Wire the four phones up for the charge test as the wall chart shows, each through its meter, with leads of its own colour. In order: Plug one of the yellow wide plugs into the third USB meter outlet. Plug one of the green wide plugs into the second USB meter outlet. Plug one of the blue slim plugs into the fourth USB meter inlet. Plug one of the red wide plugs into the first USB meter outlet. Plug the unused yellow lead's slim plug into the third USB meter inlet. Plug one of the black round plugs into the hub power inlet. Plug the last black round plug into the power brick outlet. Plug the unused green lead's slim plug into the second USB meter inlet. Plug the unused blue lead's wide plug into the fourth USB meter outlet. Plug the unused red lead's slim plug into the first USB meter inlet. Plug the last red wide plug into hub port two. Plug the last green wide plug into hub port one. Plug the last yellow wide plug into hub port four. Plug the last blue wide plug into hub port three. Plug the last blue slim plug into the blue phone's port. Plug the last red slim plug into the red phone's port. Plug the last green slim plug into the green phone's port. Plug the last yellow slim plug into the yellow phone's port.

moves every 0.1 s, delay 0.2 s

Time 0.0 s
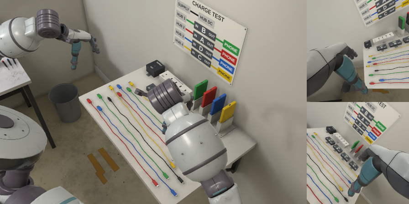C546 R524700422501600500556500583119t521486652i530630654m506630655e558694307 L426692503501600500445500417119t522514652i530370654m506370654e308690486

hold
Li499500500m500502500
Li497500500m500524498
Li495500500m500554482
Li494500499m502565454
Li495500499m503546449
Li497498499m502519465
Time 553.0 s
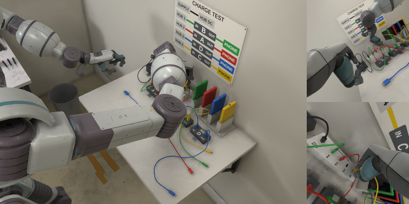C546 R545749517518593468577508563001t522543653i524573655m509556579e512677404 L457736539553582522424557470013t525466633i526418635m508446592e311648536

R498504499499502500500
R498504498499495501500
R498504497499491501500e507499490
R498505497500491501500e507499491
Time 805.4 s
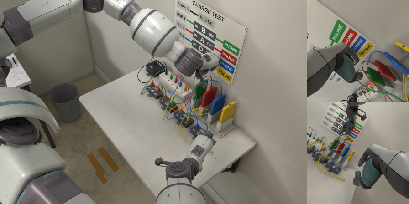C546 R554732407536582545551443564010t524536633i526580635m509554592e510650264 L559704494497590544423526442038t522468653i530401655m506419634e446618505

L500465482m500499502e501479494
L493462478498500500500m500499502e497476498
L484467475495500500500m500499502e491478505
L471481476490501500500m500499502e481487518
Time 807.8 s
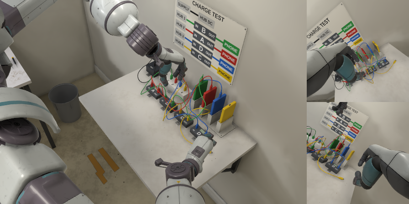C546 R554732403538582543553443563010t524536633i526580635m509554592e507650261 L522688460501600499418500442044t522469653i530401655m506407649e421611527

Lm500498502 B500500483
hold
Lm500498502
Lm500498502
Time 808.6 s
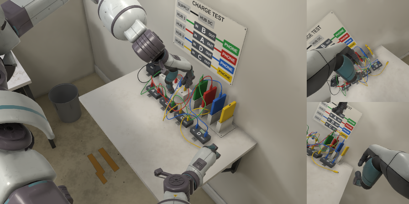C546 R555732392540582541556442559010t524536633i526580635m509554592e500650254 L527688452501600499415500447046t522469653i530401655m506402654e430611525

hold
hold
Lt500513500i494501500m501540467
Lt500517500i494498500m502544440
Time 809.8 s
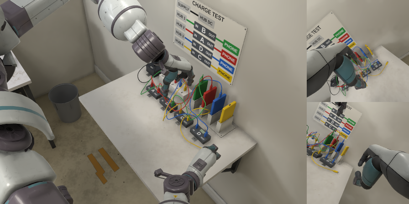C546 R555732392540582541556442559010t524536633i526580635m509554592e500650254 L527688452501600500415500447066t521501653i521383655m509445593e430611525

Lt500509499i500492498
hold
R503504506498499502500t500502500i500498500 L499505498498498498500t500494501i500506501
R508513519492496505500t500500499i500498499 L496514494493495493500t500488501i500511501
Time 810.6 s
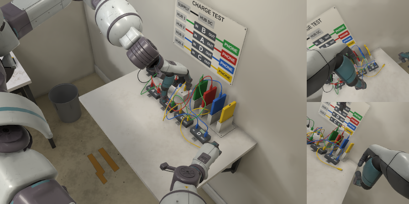C546 R559739402529590532557457570009t524536633i526578635m509554592e508653264 L525696448513598488420503439062t522497653i521384655m509445593e427621528

R513523537485492511500i500501500 L492528488487491488500t500489500i500510500e489542507
R513524537485493511500 L492527488487491488500t500490500i500510500e489544505
R514523536485493511500e539466576 L492528488487491487500t500490500i500510500e488546504
R513523535486493510500e534461582 L493528489487491487500t500491500i500511500
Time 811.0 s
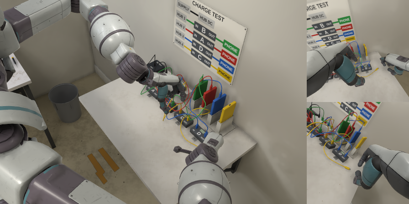C546 R563748415514598517554478581007t524538633i526578635m509554593e521650281 L523705444530592475429504430044t521485653i521395655m509445593e424633531

R511516528489495507500e523465570 L493528489487491487500t500491500i501511500
R506508514493498504500e511480540 L493528488487491487500t500491500i501511500
Re503493513 L492528487488491487500t500491500i501511500
L491528485488491488500t500501500i500501500
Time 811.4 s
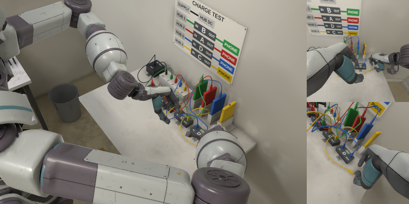C546 R568757428501600500548499588007t524538633i526578635m509554593e535635315 L521717438551578464440502420024t521472653i522411655m509446593e418656531

L493527485487491487500t500496499i500505499m500500499e477564487
L494528487487491487500t500499500i500503500m500500501e471572482
L494526491489492490500t500496500m500500501e473562482
L497514495494496494500t500496500i500502500e484533489
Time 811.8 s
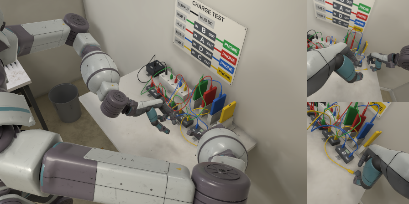C546 R568757427501600500548500588007t524538633i526578635m509554593e535635315 L519728432568561459450497413016t521468653i523417654m509446592e409681526

Lt500495499i500504499m500500499
L500500499t499500500i500501500
Lt500499500
Lt501495499i501505499m500500498
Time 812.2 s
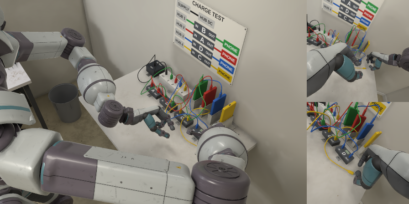C546 R568756427501600500548500588007t524538633i526578635m509554593e535634315 L518731431572555458453495412010t521464653i523420654m509446593e405689523

Lt501500500i500500501m500500501
Lt500496499i500504499m500500499
Lt499503501i499498501m500500501
Li500498500
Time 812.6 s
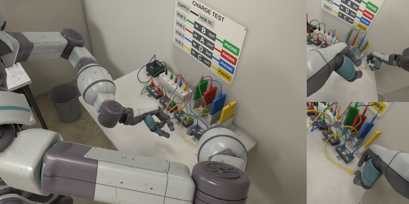C546 R568757427501600500548500588007t524538633i526578635m509554593e535635315 L518731431572555458453495412008t522462652i523421655m509446592e405689523

Lt500503501
L501499500
hold
hold
hold
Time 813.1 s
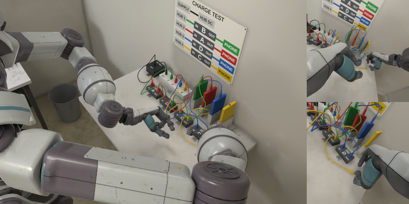C546 R568757427501600500548500588007t524538633i526578635m509554593e535635315 L518731431572555458453495412011t521464653i523420655m509446593e405689523

R499511500 L504507497500499499500e498514493
R499521501500499500500 L508514494e495526486
R499527500 L510521492e492533481
R501520501 L511516494e491529482
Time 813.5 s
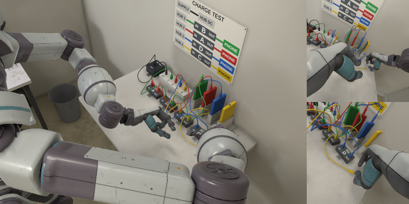C546 R568759427501600500548500588007t524538633i526578635m509554593e535635315 L519732430573555459454495412011t521464653i523420655m509446593e405690522

R501515500 L506511496e494518488
R499513499 Le497509495
hold
hold
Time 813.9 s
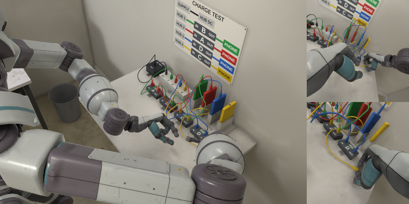C546 R568768427500600500547500588007t524538633i526578635m509554593e535642318 L523738428573555459454495411011t521464653i523420655m509446593e402702516

hold
R500501500
hold
hold
hold
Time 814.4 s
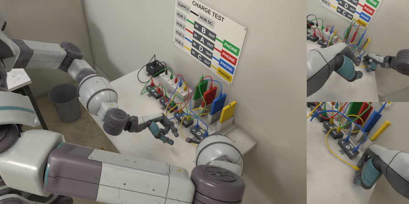C546 R568768427501600500547500588007t524538633i526578635m509554593e535643318 L523738428573555459454496411011t521464653i523420655m509446593e402702516

Rt500503500i500497500
Rt500505500i501495500
hold
Rt500503500i501495500
Rt500503500i500496500
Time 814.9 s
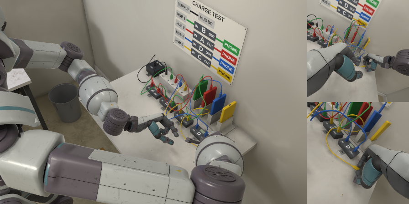C546 R568769427501600500547500588002t524542633i527574635m509554593e535643318 L523738428573554459454496411011t521464653i523420655m509446593e402702516

Rt500503500i500495500
Rt500500499i500499499m500500499
Rt501502498i501497498m500500497
R500498500t501503498m500499496
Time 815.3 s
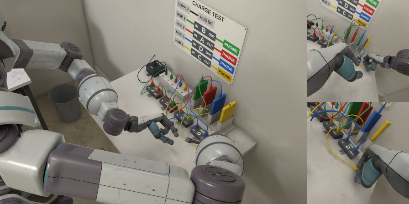C546 R568768427501600500547500588000t524543634i527571636m509554593e535643318 L523738428573554459454496411011t521464653i523420655m509446593e402702516

R498493499501500500500t501505498i501495498m500499496
R494489496502500502500t500506498m500500496
R487490490503500506500i500494498m500500496
R478490485505500510500t501507497i501494497m500500496e496490479
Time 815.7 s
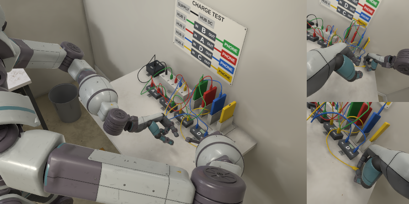C546 R567766427500600501548499588000t524543633i528570635m509554588e534642315 L523738428573554459454495411011t521464653i523420655m509446593e402702516

R470490479507500513500t501508497i501493497m500500496e493493470 L500500500
R467489477508500514500t501509496i501492496m500500497e492492468 L506507497e498511491
R468489479508500514500m500501497e491492471 L516519490e500524479
R472492482506500512500e490501471 L522530486
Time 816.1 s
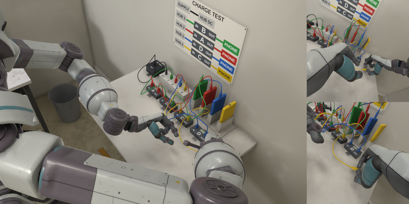C546 R556762420485598510548499588000t524543634i527570636m509554583e532639304 L523739428573554459454496411011t521464653i523420655m509446593e402703515

R479494487505500510500i502491495m500501497e489509472 L524530487
R486494492503500507500e491511478 L519521491e506517479
R492498496e495508488 L509512495e499514486
Re498504495 Le498507494
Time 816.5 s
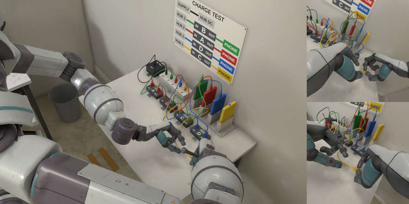C546 R546759414472594517548499588000t524543634i527570636m509555580e528640294 L532750423573555459454495412011t521464653i523420655m509446593e405711505

hold
hold
hold
R501500500501500500500
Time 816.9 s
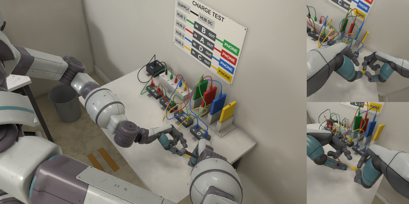C546 R545758414471594516548500588000t524543634i528570636m509555579e527641293 L532750423573555459454495411011t521464653i523420655m509446593e404713504

hold
L500500500
hold
L502504498500499499500e498508492
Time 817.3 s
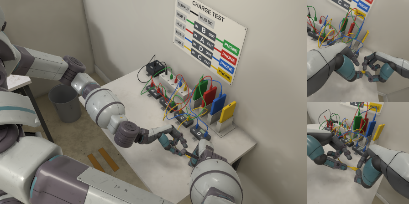C546 R546758414471594517548499588000t524543634i528570636m509555579e527642292 L533751422573555459454495411011t521464653i523420655m509446593e404713504

L506511494499496497500e492523477
L509517491499494496500e492529469
L510515490499496497500
L511510493
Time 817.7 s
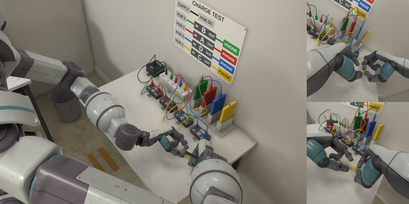C546 R545759414471594517548499588000t524543634i528570636m509555579e527642292 L535754421576552462457496410011t521464653i523420655m509446593e402720497

L509507495e501509487
L506505497e498509488
Le498506493
L501499500
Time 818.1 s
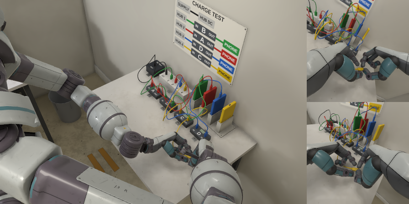C546 R546759414471594517548499588000t524543634i528570636m509555579e527642292 L538758419577551462458496409011t521464653i523420655m509446593e403723493

hold
hold
hold
hold
hold
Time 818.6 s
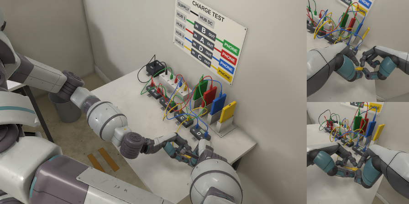C546 R545758414471594517548499588000t524543634i528570636m509555579e527642292 L539758418577551463459496409011t521464653i523420655m509446593e403724491

hold
hold
Rt502509496m500501499
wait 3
L500501499500498500500t500498500i500501500
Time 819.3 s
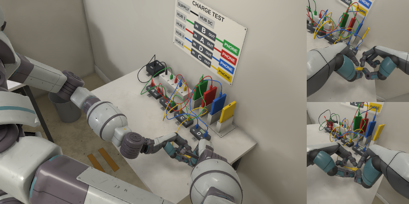C546 R545758414471594517548499588000t524543634i528570636m509556578e527642292 L539758419577551463459496409011t521464653i523420655m509446593e403724491

L499501499500497500500t500494500i500504500
L499501498500497500500
Lt500495500i501504500
Lt500495500i501504500
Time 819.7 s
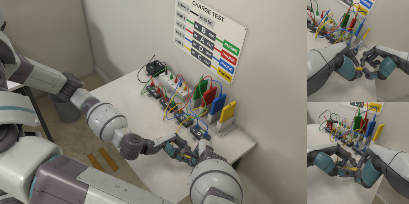C546 R545759414471594517548499588000t524543634i528570636m509556578e527642292 L538758418578551465461496408006t522461653i523422655m509446593e403725490

Lt500495500i501504500
Lt499500500i500504500
Lt500497499i500502499
Lt501490497i501508497m500500498
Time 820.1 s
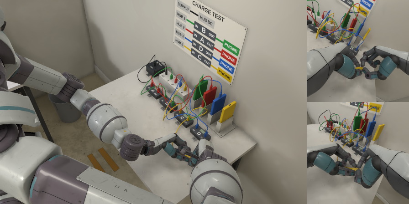C546 R546758414471594517548499588000t524543634i528570636m509556578e527642292 L538758418579551465462496408000t521456654i524426655m509446593e403726489

Lt502484495i502514495m500501496
Lt502483494i503515495
Lm500500496
Li502515495m500500496
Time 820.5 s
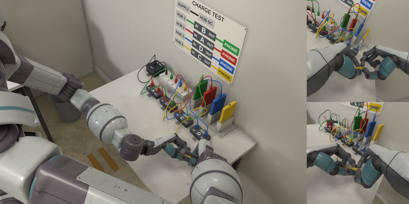C546 R545758414471594517548499588000t524543634i528570636m509556578e527642292 L539758418579551465462496408000t521454653i524427654m509446589e403726489

Lm500500496
Lm500500496
Lt505485496m500500497
Lt507486496
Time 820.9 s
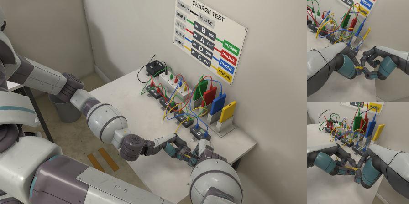C546 R545758414471594517548499588000t524543634i528570636m509556578e527642292 L539758418579551465462496408000t521454653i524427655m509446584e403726489

Lt508485496
Lt507485495
hold
Lt504485495
